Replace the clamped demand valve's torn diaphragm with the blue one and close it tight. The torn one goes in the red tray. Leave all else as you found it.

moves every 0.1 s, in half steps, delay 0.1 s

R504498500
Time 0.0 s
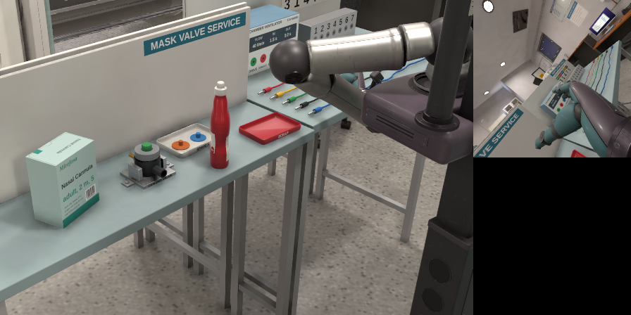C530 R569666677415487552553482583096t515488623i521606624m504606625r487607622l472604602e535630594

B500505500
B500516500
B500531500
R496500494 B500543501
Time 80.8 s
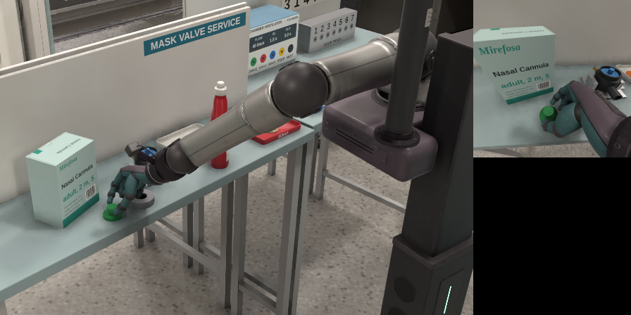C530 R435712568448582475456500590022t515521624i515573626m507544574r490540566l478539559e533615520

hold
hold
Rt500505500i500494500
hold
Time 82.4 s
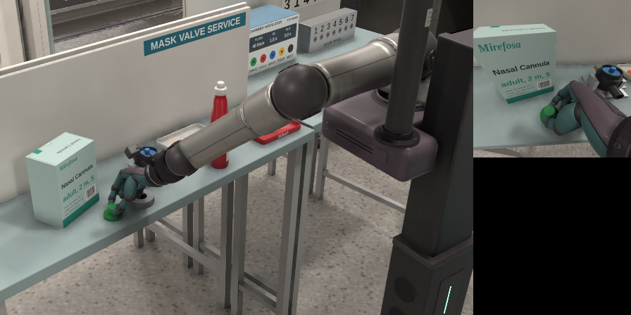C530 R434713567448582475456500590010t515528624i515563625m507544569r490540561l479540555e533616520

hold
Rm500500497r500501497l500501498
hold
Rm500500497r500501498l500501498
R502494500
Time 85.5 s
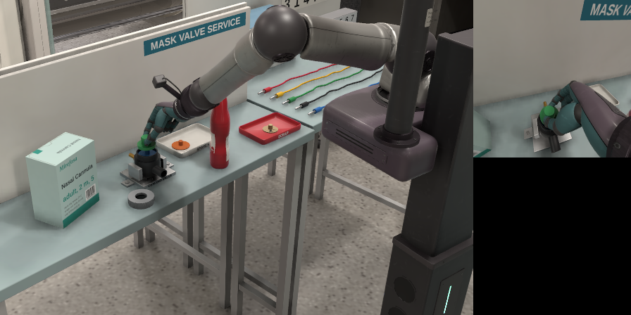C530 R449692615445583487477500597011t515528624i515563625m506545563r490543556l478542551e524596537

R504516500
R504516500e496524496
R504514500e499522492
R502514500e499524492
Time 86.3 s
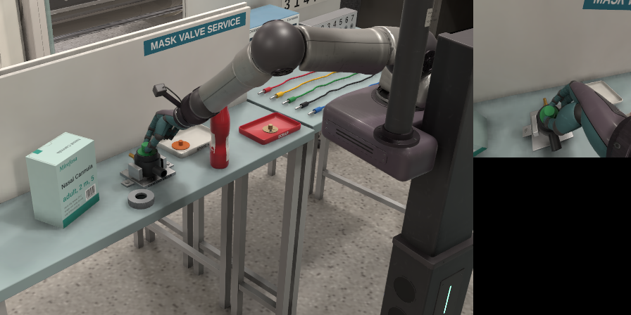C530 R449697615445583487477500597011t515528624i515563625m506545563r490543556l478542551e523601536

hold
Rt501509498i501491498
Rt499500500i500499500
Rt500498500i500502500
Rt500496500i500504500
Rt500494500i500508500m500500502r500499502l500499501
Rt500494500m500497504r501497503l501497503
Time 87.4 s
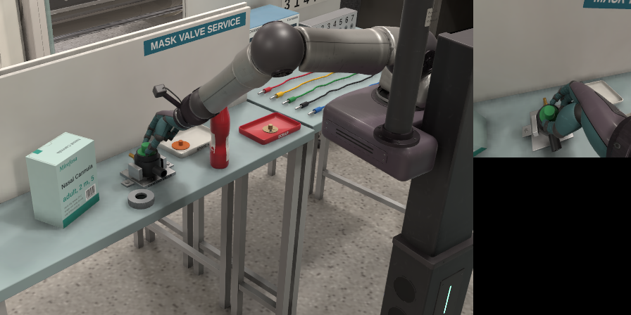C530 R449697615445583487477500597021t515521624i515572626m506543571r490540561l478540555e523602536

Rr500500502l501499504
Rm500500502r500500502
Rr500500502
Rr500500502
R502496498t500494500i500505500r500500502
R502492498t500485500i500514500
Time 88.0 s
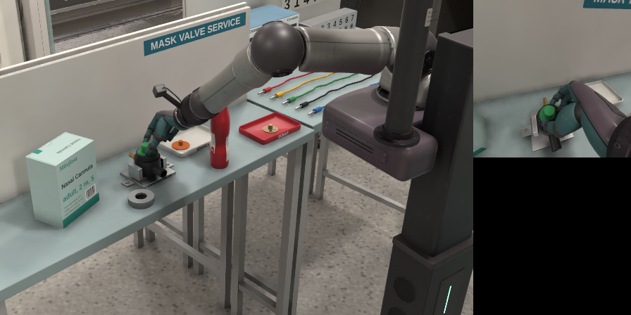C530 R449697615445583487477500597021t515521624i515573626m506543574r490540565l479539559e523601536

R504484498
R504470500
R504456500
R502456500
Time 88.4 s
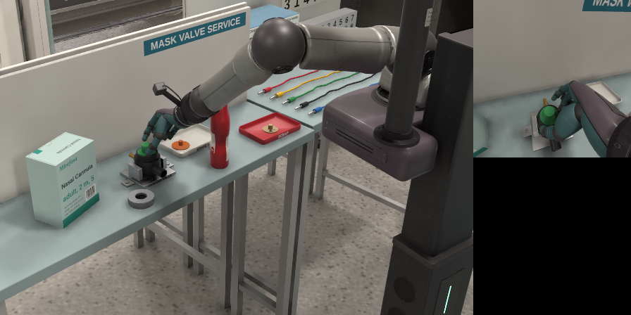C530 R449694615445583487477500597042t515507624i515586626m506543574r490540566l479539559e523597537

R502464500
hold
hold
hold
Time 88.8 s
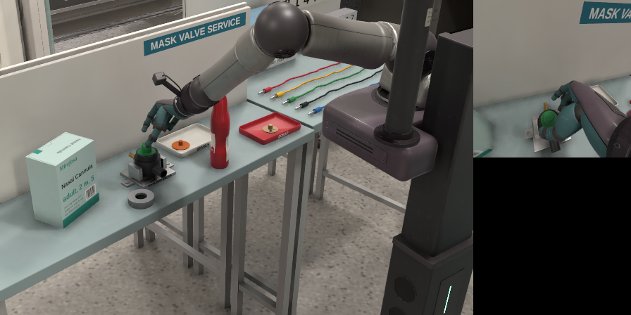C530 R449689615445583487477500597043t515506624i515586626m506543574r490540566l479539559e524592538

hold
Ri500501500
Rt500498500i501504500m500500504
Rt500493501i503510501m499505523
Rt500486500i506514500m499529544
Rt500485499i506512499m500552544
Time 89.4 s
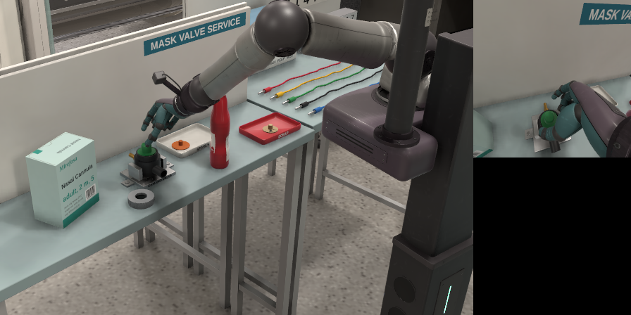C530 R449689615445583487477500597053t515502625i517594627m506544590r490540566l479539559e524592538

Rt500489498i506509498m501555526
Rm501534506
Rm501517499
hold
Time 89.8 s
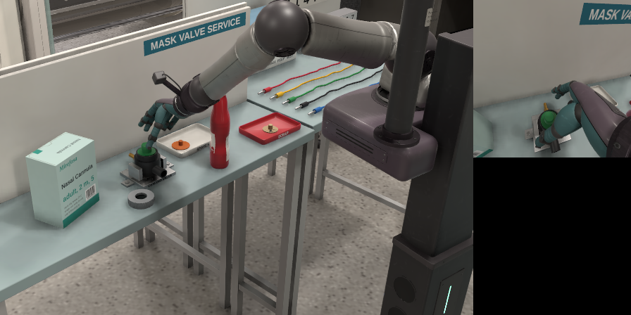C530 R449689615445583487477500597096t515488623i524605625m506601625r490540566l479539559e524592538

Rt500505501i500494501m500493500
R502498496500498498500t500511501i500488500m500487500
R503498488502494496500t500513501i500489500m500487500
R500496474507486492500t500506500m500495500
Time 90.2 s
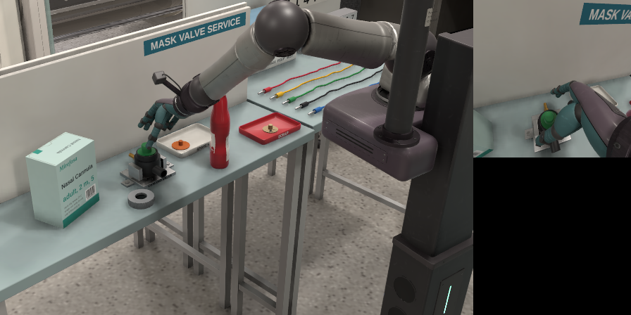C530 R449689614446583487477500597084t515496624i524594627m506595625r490540566l479539559e524592538

R499498458511478487500t500504500i500499499m500498500
R499498442514472481500t500505500i500499500m500497500
R497498432516466477500t500502500m500499500
R496498425516464475500
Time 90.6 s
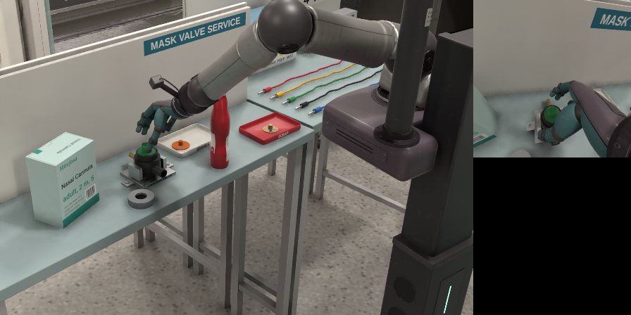C530 R449689607454588486465496593073t515503624i524591625m506591625r490540566l479539559e527588537

R496500425518462475500
R496506427518462475500
R495514433518462475500
R496530444518462473500
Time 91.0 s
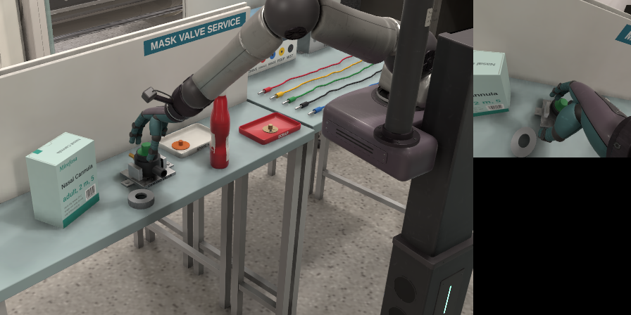C530 R449690595471595487445494583073t515503624i524591625m506591625r490540566l479539559e529582538

R498544454518462473500
R497556460518462475500
R497560464518462475500
R499558468516466477500e470514550
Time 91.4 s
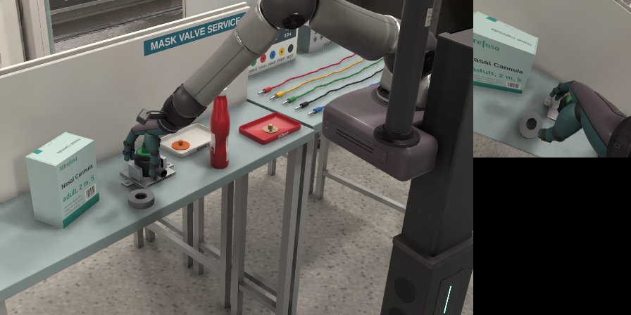C530 R448698587487599493427496568073t515503624i524591625m506591625r490540566l479539559e525582544

R498548474514472481500e472510554
R499534482509480487500
R501520488505488492500
hold
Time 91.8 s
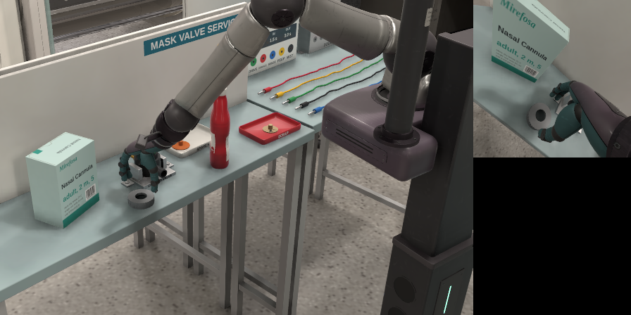C530 R448706583499600500417499556073t515503624i524591625m506591625r490540566l479539559e522583551

hold
hold
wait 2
R502502500
R504506500
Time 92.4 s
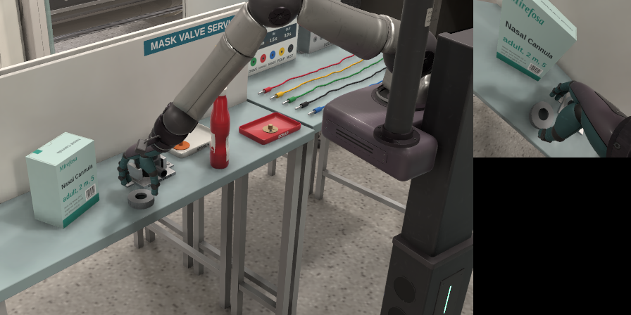C530 R448707583500600500416500555073t515503624i524591625m506591625r490540566l479539559e521584552

R504518498
R504528496
R504534496
R504534498
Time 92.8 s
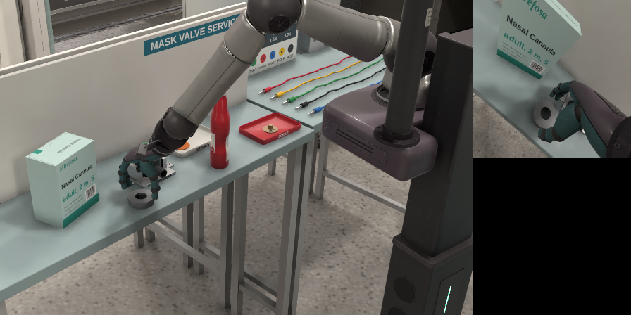C530 R448711582500600500416500555073t515503624i524591625m506591625r490540566l479539559e521588549

R504528498
R504520498
R502512498
hold
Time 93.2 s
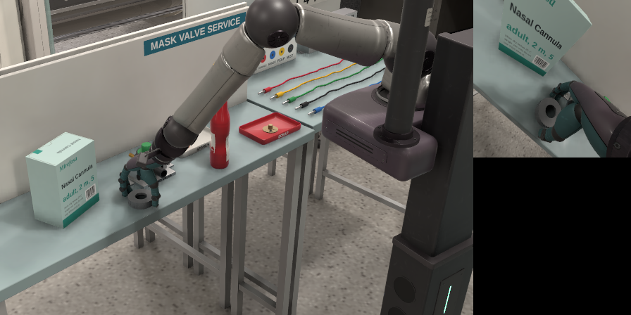C530 R448715582500600500416500555073t515503624i524591625m506591625r490540566l479539559e520592546

hold
hold
Rt500505500i500495500m500495500
hold
Rt500505500i500495500m500495500
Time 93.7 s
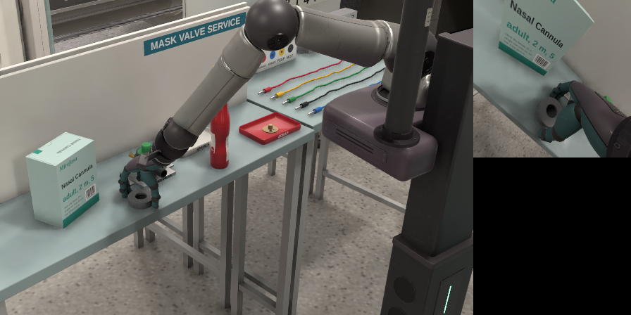C530 R448716582500600500416500555068t515505624i524588625m506589625r490540566l479539559e520593546

Rt500505500i500495500m500495500
Rt500505500i500495500m500495500
Rt500505500i500495500m500495500
Rt500504500i500499500m500499500
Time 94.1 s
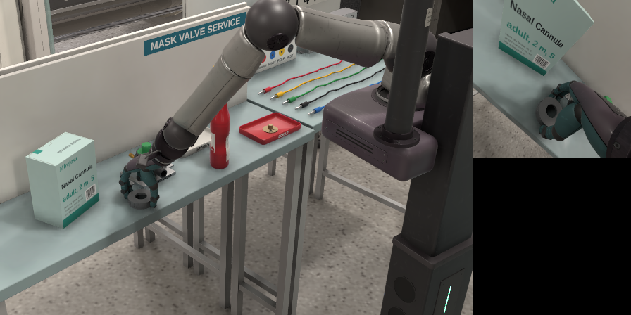C530 R448716582500600500416500555059t515509624i524583625m506583625r490540566l479539559e520593546

Rt500512500i499495500m500496500r500501498l500500498
Rt501521498i499491500m500492499r500500497l501500497
Rt501523497i499489499m500490498r500500497
Ri499488499m500488498r500500497l501501497
Rt501522497r500500497
Rr500500497l500500498
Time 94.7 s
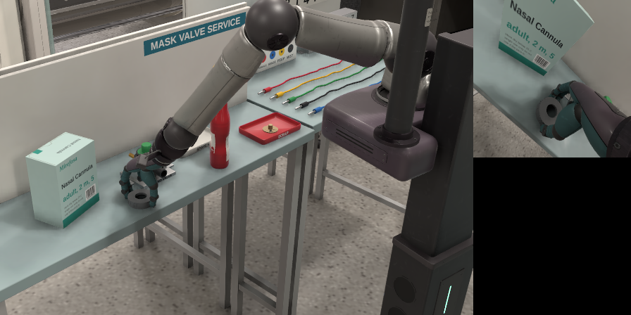C530 R448716582500600500416500555056t515511625i524582626m506583625r490540561l479540555e520593546

Rr500500497l500500498
hold
Rt502522497r500501497l500501498
hold
R504496500
R504492500r500501499l500501499
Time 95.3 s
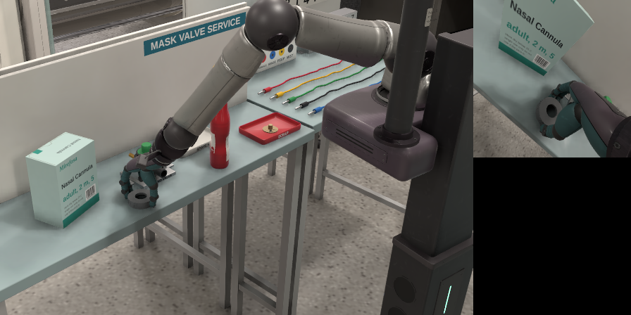C530 R448716582500600500416500555056t515511625i524582626m506583625r490541557l478541552e520593546

R504482500
R504470500
R504456502500496500500r499501499
R503444508500490500500
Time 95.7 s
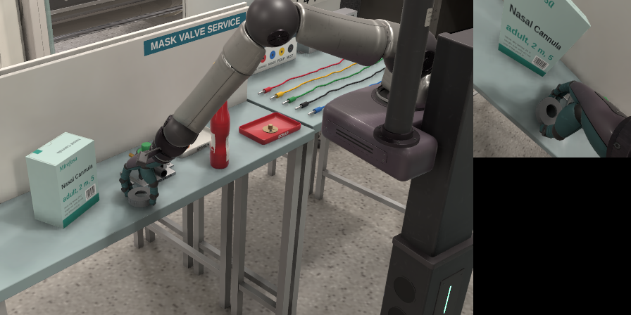C530 R449713582500600500416500555056t515511625i524582626m506583625r490542557l478541551e521589548

R503434514500478500500
R504428524500468500500
R504424530500458500500e518460505
R503424536500454500500e515464509
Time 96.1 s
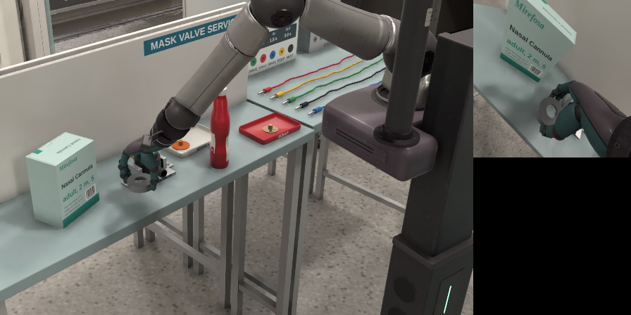C530 R448702585500600500410500543056t515511625i524582626m506583625r490542556l478542551e524580550

R505432541500452500500e511468519
R506444549500452500500
R505460561500452500500
R504478571500452500500
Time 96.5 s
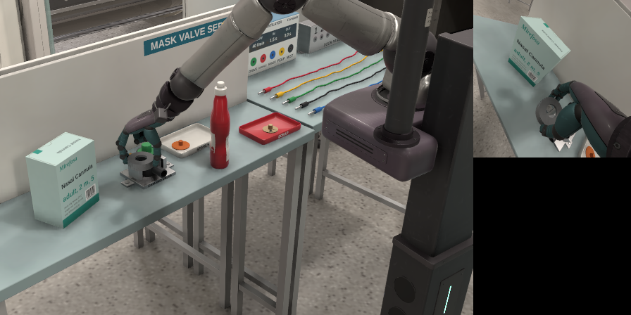C530 R449691592500600500401500517056t515511625i524582626m506583625r490542556l478542551e524576555

R504492579498452500500
R504500581498452500500e468526576
R506504579498454502500e470532572
R507504569500458502500e475532566
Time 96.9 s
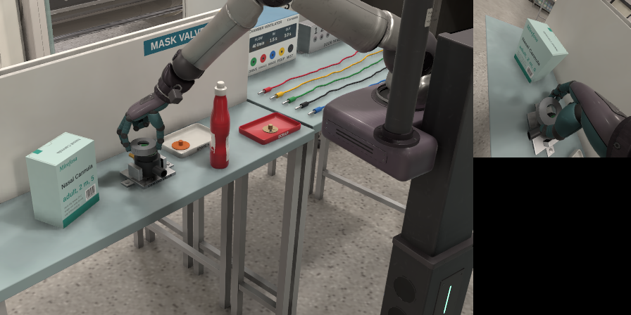C530 R449690605501600500401501489056t515511625i524582626m506583625r490542556l478542551e520579567

R506502555500468502500
R503500534500480500500
R503500518500490500500
hold
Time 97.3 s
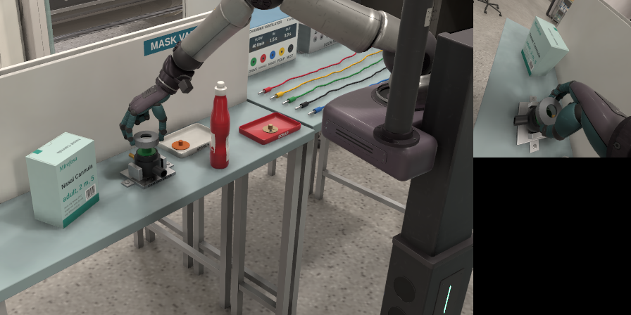C530 R449691614500600500404500472056t515511625i524582626m506583625r490542556l478542551e518582574

hold
hold
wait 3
R504502500
R504508500
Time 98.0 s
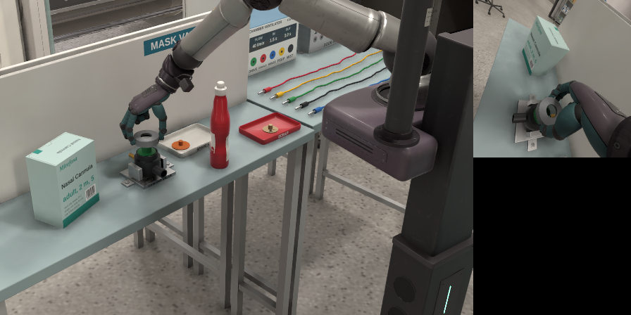C530 R449691614500600500404500471056t515511625i524582626m506583625r490542556l478542551e517582574

R504516500
R502522500
R502526500
R502526500
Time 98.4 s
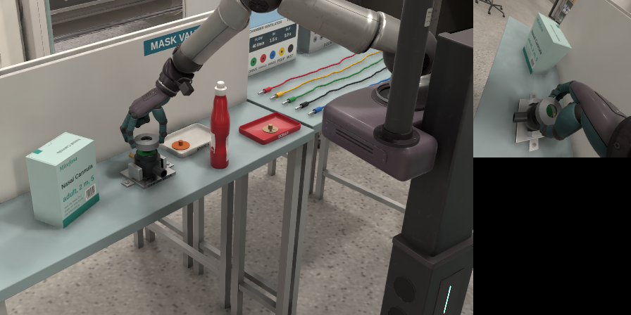C530 R449695614500600500404500471056t515511625i524582626m506583625r490542556l478542551e516584575

R504522498
R504518498
R502516498
R502514500
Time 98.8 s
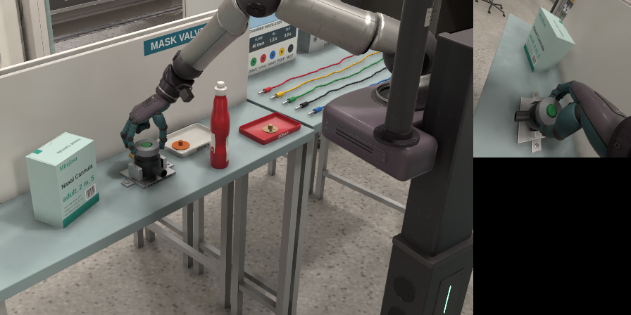C530 R449698614500600500404500471056t515511625i524582626m506583625r490542556l478542551e515587576

R502510500
hold
hold
hold
R504500500500506500500
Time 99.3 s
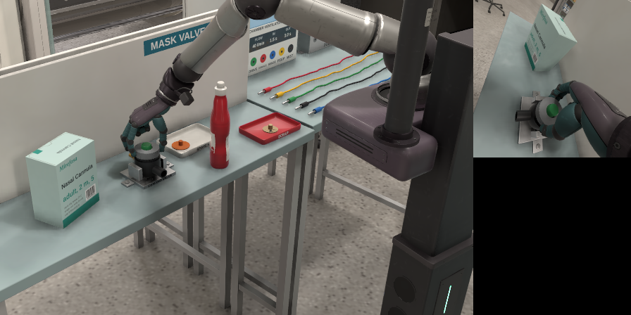C530 R449700614500600500404500471056t516511625i524582626m506583625r490542556l478542551e515588576

R504500500500512500500
R504500498500524500500
R502500498500540500500
R502500498500566500500
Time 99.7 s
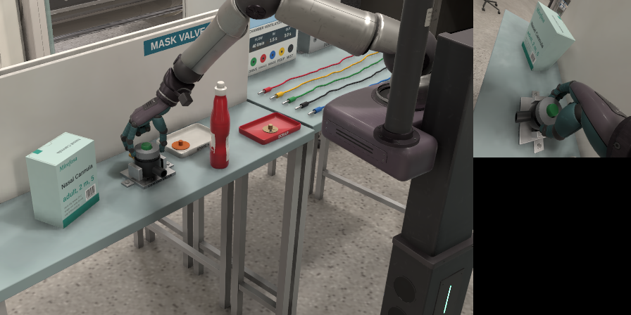C530 R449700614500600500402500479056t515511625i524582626m506583625r490542556l478542551e516586574

R502500498500586500500e513486441
R502500498500588500500
R502500498502580500500
R504502500502570500500
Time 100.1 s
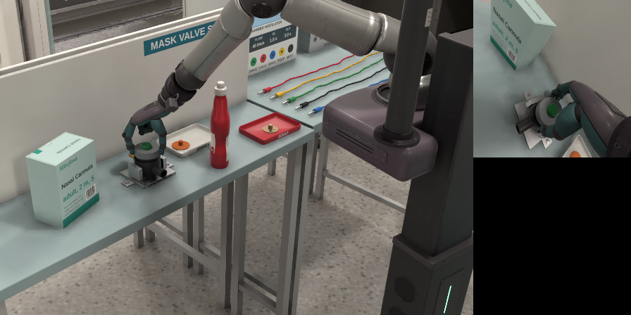C530 R449700614500600499403500524056t515511625i524582626m506583625r490542556l478542551e518584566

R504504500502566500500
R500502500502576502500e511458595
R500500502500594502500
R500498502500612500500
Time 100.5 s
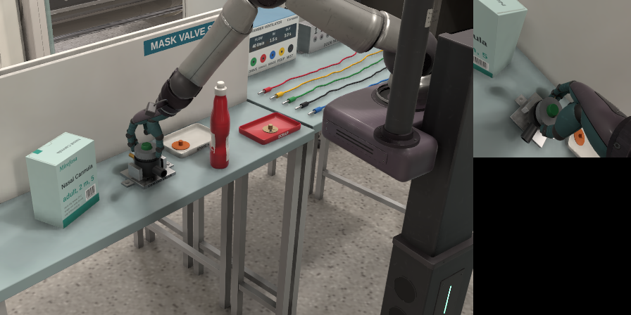C530 R449700614499600500421499561056t515510625i524581626m506582625r490542556l478542551e520577576

R502500500498626498500
R504500498498634498500
R504500498498636500500
R504500498500634500500
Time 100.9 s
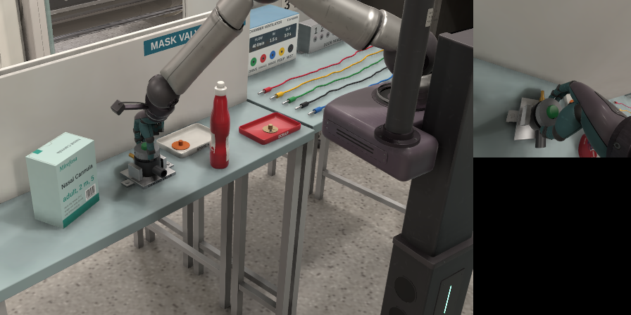C530 R448700615499600500480499598056t514509624i524580626m506581625r490542556l478542551e516585580

R504500498500628498500
R504500496498612498500t505525497i499492499m500491498r500501500
R504500496498588500500
R504500496498560500500
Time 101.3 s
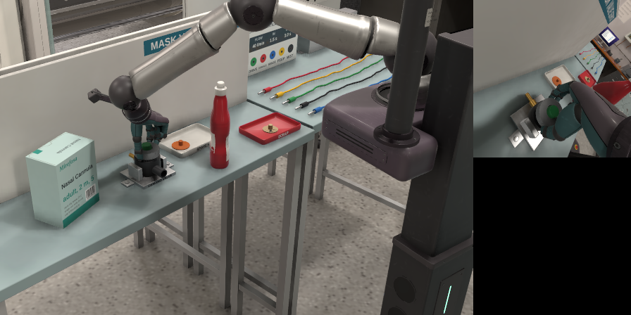C530 R449700615500600501548499588056t514510624i524581626m506582625r490543556l478542551e511601582

R504500498500534500500
hold
R502500500i499489499m500489498
hold
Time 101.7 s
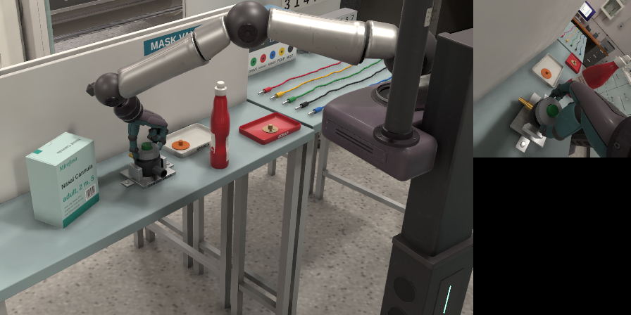C530 R449700614500600500564500577056t516511625i524582625m506583625r490543556l478542551e511606583

hold
hold
R502500500500484500500t501513499i499494500m500494499
R502502500500466500500t500501500i500499500m500499500e506466494
